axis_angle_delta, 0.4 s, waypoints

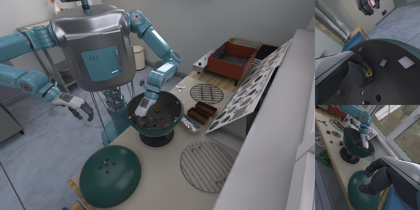R 479 -139 1002, 6 8 -99, 54 84 10, 33, tips 15 23 124, 23 71 125, 7 71 125. L 523 98 902, 0 -5 -100, -60 80 -4, 17, tips 16 -33 123, 23 -64 125, 6 -66 125. Base. Camera 1033 8 1492, -69 23 -68, 36 93 -5

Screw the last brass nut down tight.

right position: 0.0 0.0 0.0; gripper: 3.3; thumb: 0.0 0.0 0.0; index: 0.0 0.0 0.0; middle: 0.0 0.0 0.0
left position: 0.3 0.0 0.0; rotation: -0.01 -0.06 -1.00 48.6; gripper: 0.2; thumb: 0.0 -1.3 -0.4; index: -0.1 0.9 -0.3; middle: 0.0 0.9 -0.3
base: 0.0 0.0 0.0
